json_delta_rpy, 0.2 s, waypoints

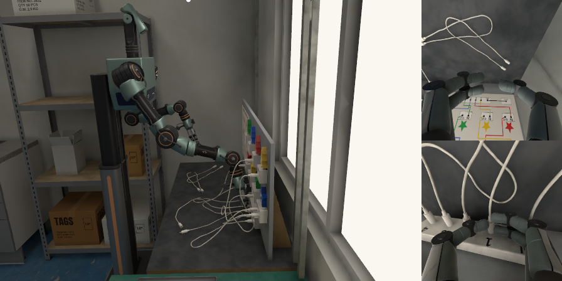R 588 -312 49, 23 -24 -94, 1 97 -24, 4, tips 0 -13 131, 12 7 132, -12 10 132. L 335 262 220, 37 0 -93, 1 100 0, 22, tips 0 20 129, 12 -19 131, -12 -19 130. Base. Camera 454 -1617 740, -1 96 -27, 100 0 -3

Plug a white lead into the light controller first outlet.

{"right": {"position": {"x": 0.0, "y": -0.7, "z": -0.1}, "rotation": {"roll": 0.1, "pitch": -0.4, "yaw": -0.1}, "grip": 0.01, "thumb": {"thumb_x": 0.0, "thumb_y": -1.0, "thumb_z": -3.0}, "index": {"index_x": 0.0, "index_y": 6.5, "index_z": -2.0}, "middle": {"middle_x": 0.0, "middle_y": 3.5, "middle_z": -3.0}}, "left": {"position": {"x": 0.3, "y": -0.3, "z": -0.1}, "rotation": {"roll": -0.1, "pitch": 0.2, "yaw": 0.0}, "thumb": {"thumb_x": 0.0, "thumb_y": 0.6, "thumb_z": 0.3}, "index": {"index_x": 0.0, "index_y": -0.2, "index_z": 0.2}, "middle": {"middle_x": 0.0, "middle_y": 0.1, "middle_z": 0.2}}, "base": {"forward": 0.1, "left": -0.6, "turn_left": 0.0}}
